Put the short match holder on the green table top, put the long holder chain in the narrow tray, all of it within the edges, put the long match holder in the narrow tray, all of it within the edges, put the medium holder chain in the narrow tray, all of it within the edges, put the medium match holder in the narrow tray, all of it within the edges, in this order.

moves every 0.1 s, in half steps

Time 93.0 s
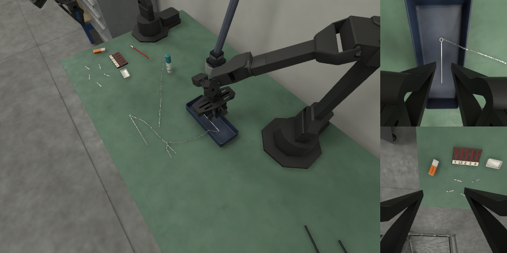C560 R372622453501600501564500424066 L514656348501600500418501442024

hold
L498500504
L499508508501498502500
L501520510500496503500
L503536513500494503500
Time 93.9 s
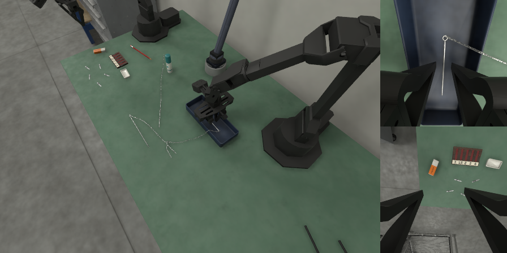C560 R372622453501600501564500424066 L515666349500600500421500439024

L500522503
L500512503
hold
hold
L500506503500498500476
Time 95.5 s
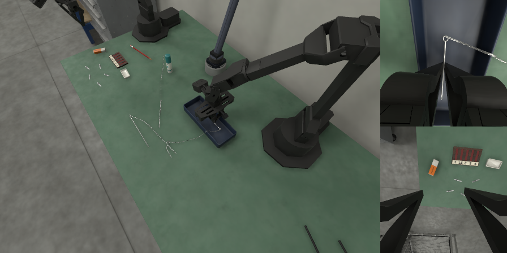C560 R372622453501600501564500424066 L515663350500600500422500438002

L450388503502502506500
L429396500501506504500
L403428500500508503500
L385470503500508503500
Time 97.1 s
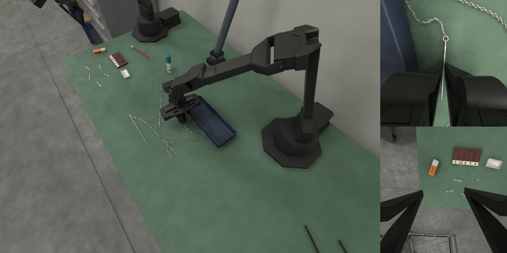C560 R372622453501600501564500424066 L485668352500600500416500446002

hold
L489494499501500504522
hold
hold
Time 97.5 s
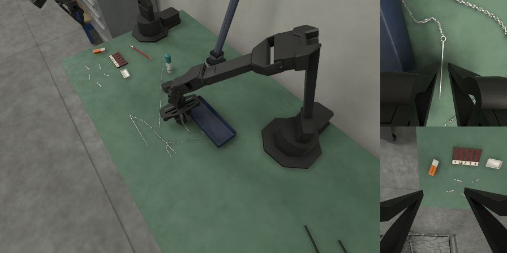C560 R372622453501600501564500424066 L484668351499600500416499446019

L494494502
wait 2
L495484504
L496466501
L485438497501500504500
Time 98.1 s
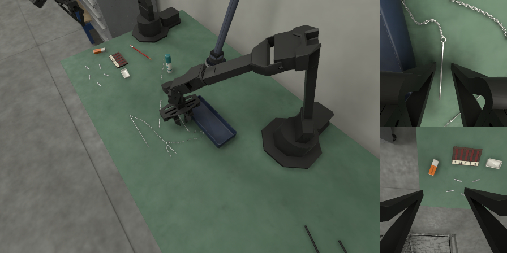C560 R372622453501600501564500424066 L485668351501600500416500446024

L465408496
L434392490502498512500
L403404478501494510500
L375426467501492510500
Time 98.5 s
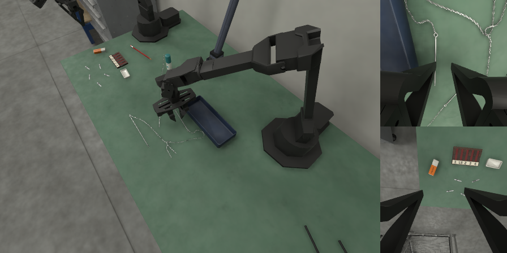C560 R371622453501600501564500424066 L478657350500600500416500446024

L359456457501492507500
L353474454501492507500
L355484455501492510500
L370492461
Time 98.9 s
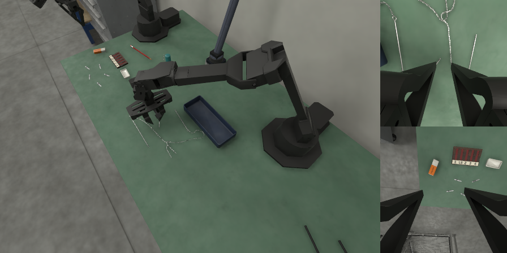C560 R372622453501600501564500424066 L457654344498600500419498442024

L392500468501496510500
L418506475502496509500
L445506484
L465500490
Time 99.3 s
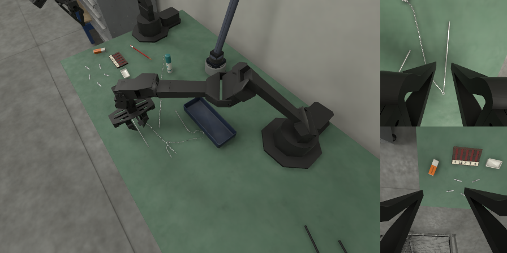C560 R372622453501600501564500424066 L444659340497600500420497440024

L479492494501500507500
hold
hold
L489478496
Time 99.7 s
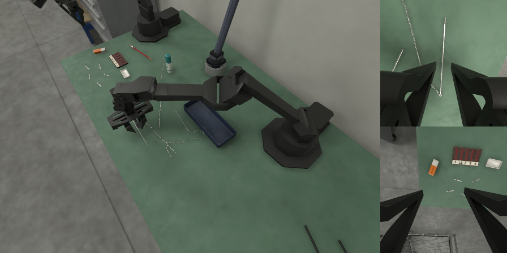C560 R371622453501600501564500424066 L442660339496600500420497440024

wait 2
L491490502
L492502506500502506500
L495518510
L498530513500504506500
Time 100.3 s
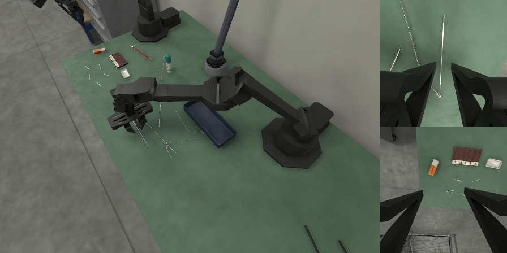C560 R371622453501600501564500424066 L442662339495600500420496440024

L498532513
L496526511
L495514507
L497506505
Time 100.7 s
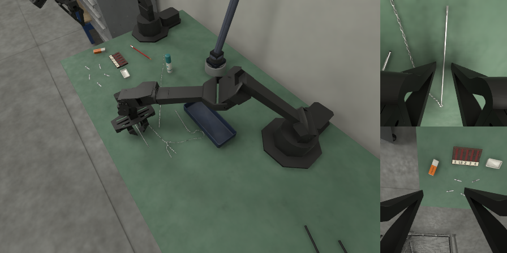C560 R371622453501600501564500424066 L442668341494600500420495441024

hold
hold
L498502504500502503476
hold
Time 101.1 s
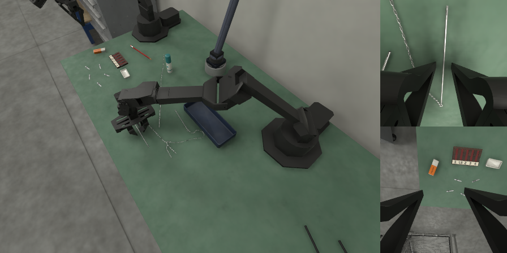C560 R371622453501600501564500424066 L442668341494600500420495441022

hold
hold
hold
hold
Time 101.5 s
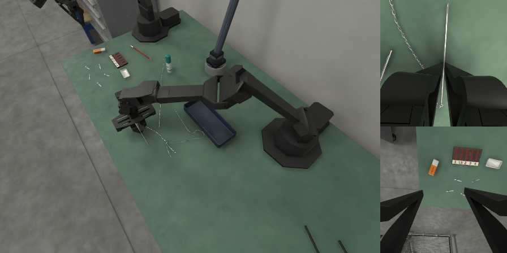C560 R371622453501600501564500424066 L442668342494600500419495441002

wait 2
L491470502501500504500
L489440509501502507500
L493402511501502510500
L499368511
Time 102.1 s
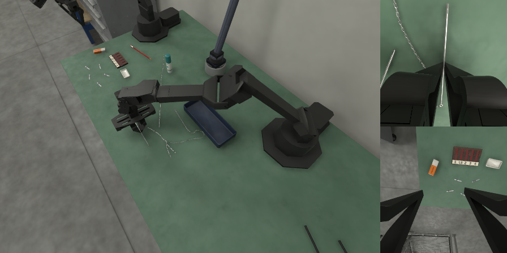C560 R371622453501600501564500424066 L443667342495600500419496441002

L509336508500500513500
L519316504499498511500
L530308501496496511500
L538306499496496511500
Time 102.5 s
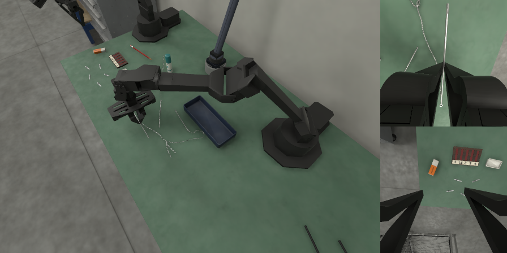C560 R371622453501600501564500424066 L446651342495600499419496441002

L545306501496496511500
L552306500496496511500
L560308499496496511500
L565308500496498511500
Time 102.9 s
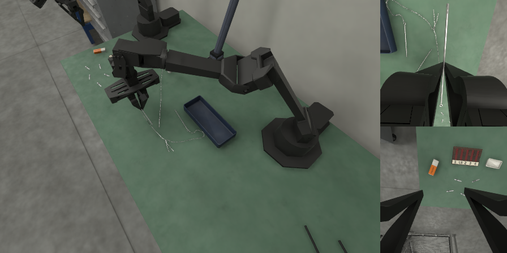C560 R371622453501600501564500424066 L454625341496600496421494439002

L575314499496498511500
L587324500496496511500
L601338496496496508500
L611352492496496508500
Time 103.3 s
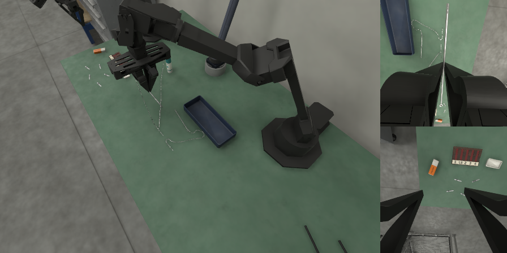C560 R371622453501600501564500424066 L466603340496600493422493438002

L620374490
L627396489
L627414489500498506500
L626428491501498507500
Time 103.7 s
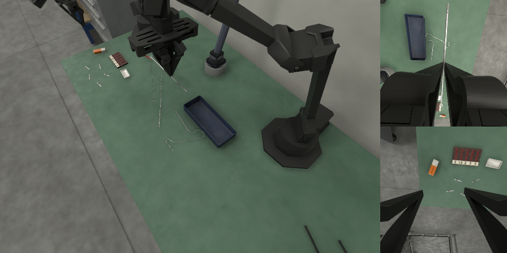C560 R371622453501600501564500424066 L484588338496600492423492437002

L620442490
L614452490501498507500
L609460489
L602468490
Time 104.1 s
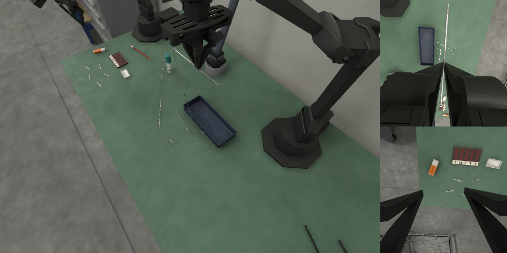C560 R371622453501600501564500424066 L501582337495600492424491436002

L593472489
L586478490
L579480491
L571484495
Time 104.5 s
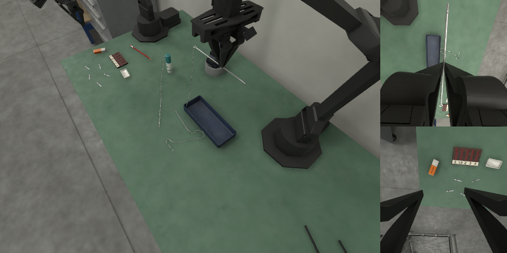C560 R371622453501600501564500424066 L514580335494600492424491436002

L563486494
L556488495
L546488495
L539490496
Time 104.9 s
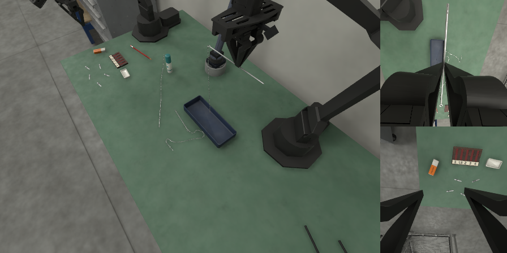C560 R371622453501600501564500424066 L522579334494600492424490436002

L530492498
L523492499
L516492500
hold
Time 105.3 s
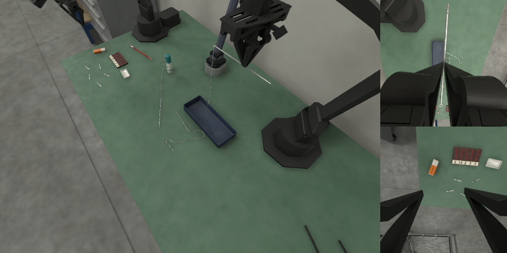C560 R371622453501600501564500424066 L525579334494600492424490436002

hold
hold
hold
hold
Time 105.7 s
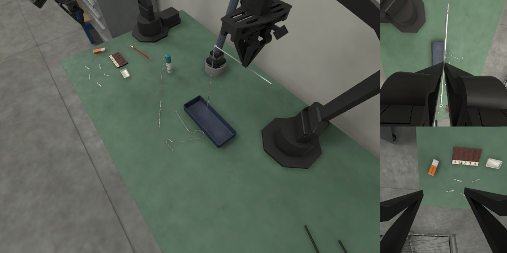C560 R371622453501600501564500424066 L526579334494600492424490436002

hold
hold
L507502499501498504500
L507516499
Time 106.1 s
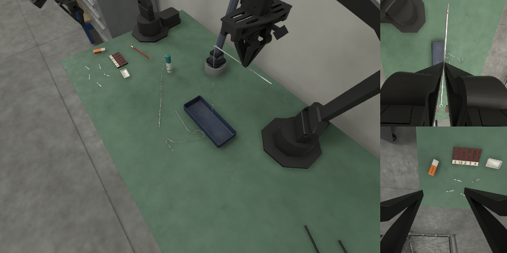C560 R371622453501600501564500424066 L526579334494600492424491436002

L507540499
L507564502501500502500
L505586506500500500500
L502600512499500498500
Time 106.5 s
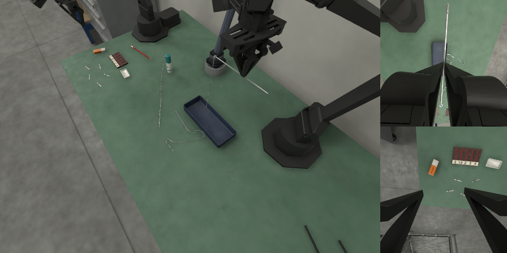C560 R371622453501600501564500424066 L526588334495600492424491436002

L496610519499500498500
L487614524497502497500
L482616528499502496500
L479620534498502494500
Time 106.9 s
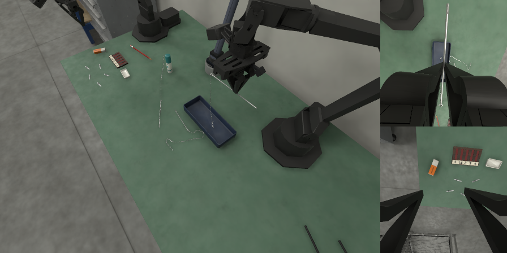C560 R371622453501600501564500424066 L525607337498600491424492436002

L475622539
L472620545499500496500
L474618543
L475616539497500497500
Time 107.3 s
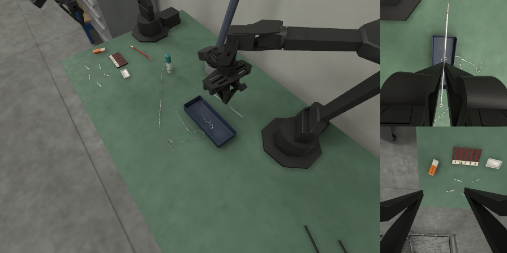C560 R371622453501600501564500424066 L520626343501599490424494436002

L480616535497502497500
L486616530499502498500
L488614520504502502500
L491610511510500505500
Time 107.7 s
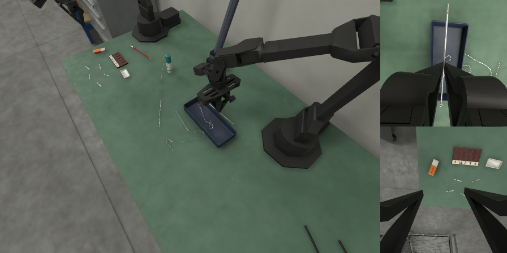C560 R371622453501600501564500424066 L518643347503599489423495436002

L492602506513500510500
L491592502515498511500
L493578501512498511500
L494562500511500509500
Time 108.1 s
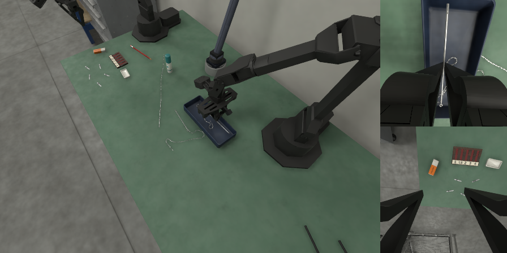C560 R371622453501600501564500424066 L517661349499600496423496436002

L496544498
L497528497505500506500
hold
hold
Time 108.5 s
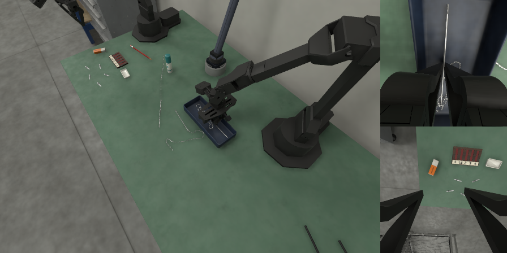C560 R371622453501600501564500424066 L517667348495600499423496436002

L499502498
hold
hold
hold
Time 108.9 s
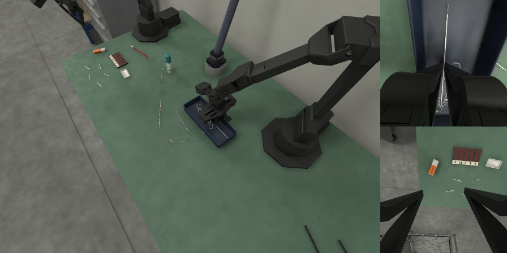C560 R371622453501600501564500424066 L517667348495600499423496436002

hold
hold
hold
L499500498500498500522
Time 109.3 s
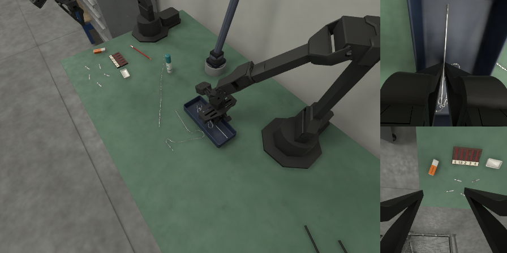C560 R371622453501600501564500424066 L517667348495600499423496436002

hold
hold
hold
hold
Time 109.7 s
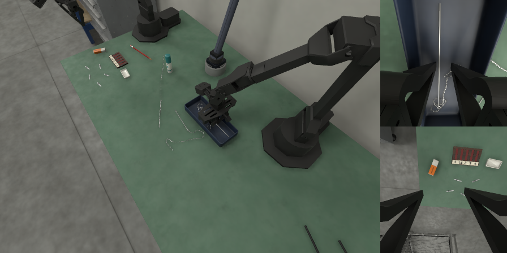C560 R371622453501600501564500424066 L517667348495600499424496436024

hold
L500492503
L494472502501500502500
L488444505501500504500
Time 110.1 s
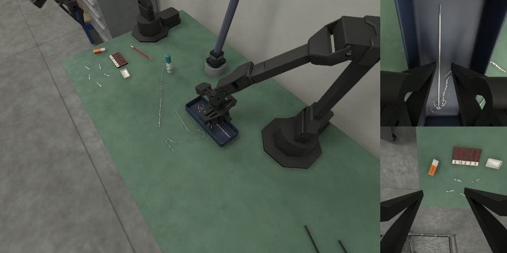C560 R371622453501600501564500424066 L518667348497600499424497436024

L471412512
L447392521504506507500
L423390536503520503500
L398400550501532502500
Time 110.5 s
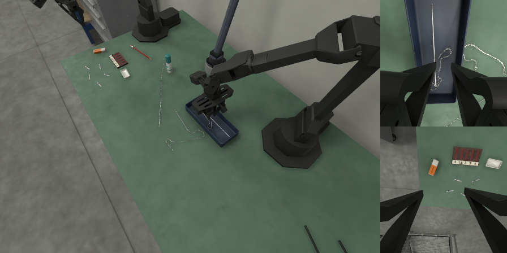C560 R371622453501600501564500424066 L510653350496600499420497440024

L379422561500540500500
L367446566502544499500
L357464566502544499500
L354478566503542500500
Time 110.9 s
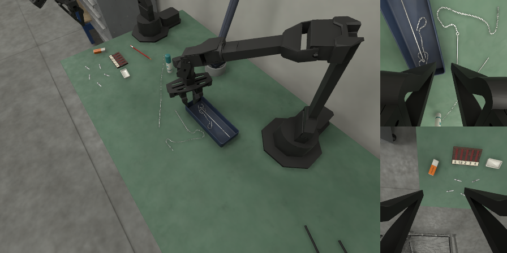C560 R371622453501600501564500424066 L490646359499600499408499460024

L353492567501542502500
L357504566501542502500
L367518566501540502500
L386528557501536502500
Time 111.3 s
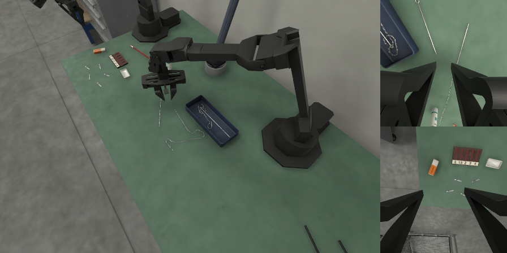C560 R371622453501600501564500424066 L471649367501600499402500479024

L411540547503528503500
L439540533503520503500
L464532523
L480518514
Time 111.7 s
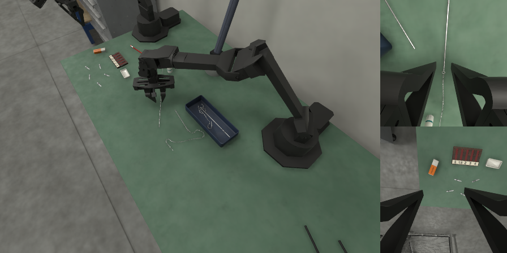C560 R371622453501600501564500424066 L460659372502600499400502492024

hold
L491490511
hold
hold
L493488501504502507500
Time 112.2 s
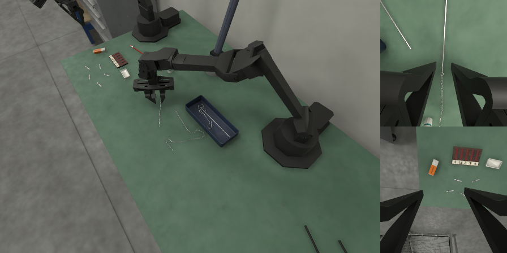C560 R371622453501600501564500424066 L460660372502600499400502492024

L491496492505500509500
L495520488
L497532487502498506500
L497528490
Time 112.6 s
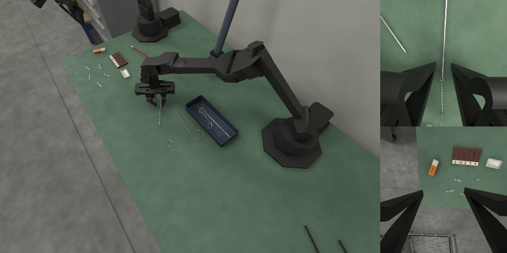C560 R371622453501600501564500424066 L460666371500600500400500492024

L495516494
L495506497
hold
hold
L496500498500500503476
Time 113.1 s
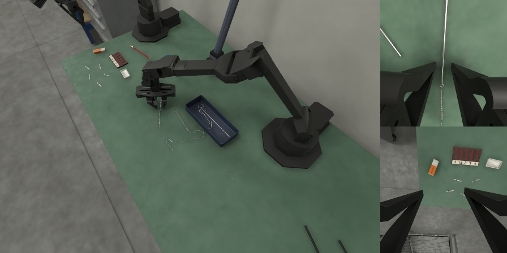C560 R371622453501600501564500424066 L460668371500600501400500492025

hold
hold
hold
hold
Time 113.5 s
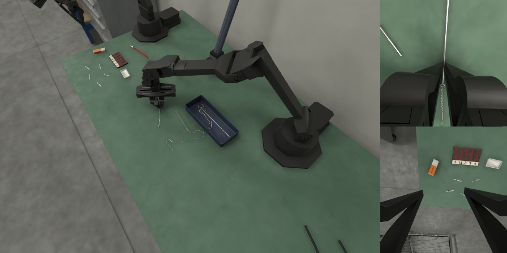C560 R371622453501600501564500424066 L460668371500600500400500492002

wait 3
L490466498502500506500
L489434499504500507500
L493396498505496509500
L495354497503492510500
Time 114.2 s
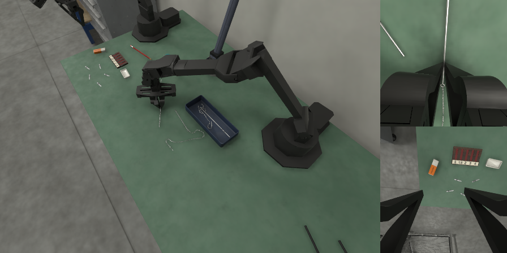C560 R371622453501600501564500424066 L461667371501600500400501492002

L503320495503484513500
L516306491499478511500
L531302490496472511500
L540302492495472510500
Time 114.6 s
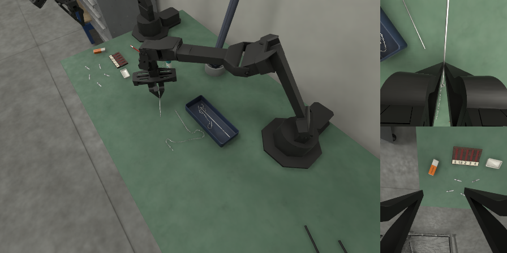C560 R371622453501600501564500424066 L463648369501600499401501483002

L545302494495472510500
L549302493494472508500
L555302488494472508500
L563304481495470510500
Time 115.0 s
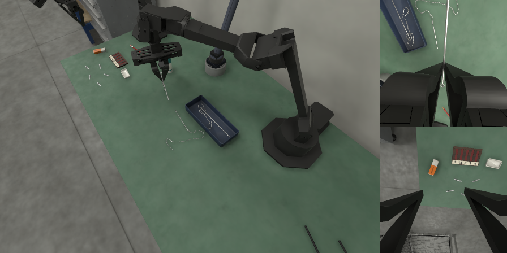C560 R371622453501600501564500424066 L471620367502600493406500465002

L573312475496470508500
L583324469496472508500
L594348460498472507500
L599370453500472506500
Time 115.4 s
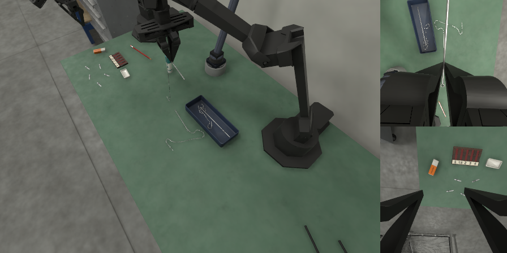C560 R371622453502600501564500424066 L480600363504599490412499452002

L602390447501474507500
L604410443501474504500
L603426442501476504500
L601440446502478506500
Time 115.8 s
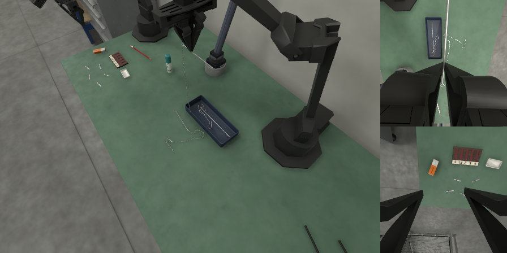C560 R371622453502600501564500424066 L497585355505599490421498439002

L593454452
L582464457
L570472459
L561476461
